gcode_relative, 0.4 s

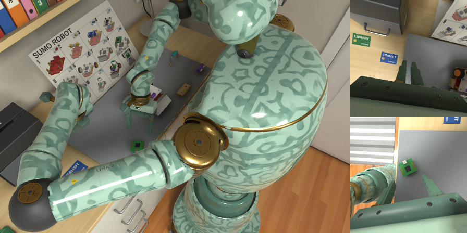R 349 124 80, -12 33 -93, 95 30 -2, 70. L 482 277 175, 33 1 -94, 0 -100 -1, 12. Base. Camera -42 491 897, 31 -49 -82, -84 -55 1

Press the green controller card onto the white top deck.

T1 G91 G1 X-8.4 Y36.4 Z-25.8 A0.2 B0.1 C11.7 S70.1
